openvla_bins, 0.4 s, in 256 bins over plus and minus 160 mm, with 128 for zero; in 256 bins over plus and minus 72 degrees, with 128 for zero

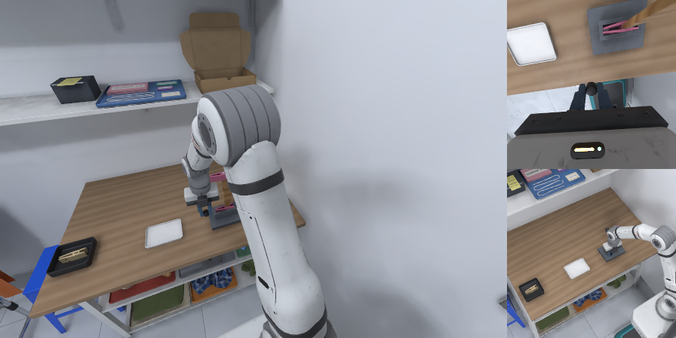R -180 163 754, -1 78 62, 96 -17 23, 21. Base. Camera 768, 0 -79 -61

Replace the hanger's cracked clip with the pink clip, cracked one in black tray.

158 57 118 128 133 132 0 128 128 128
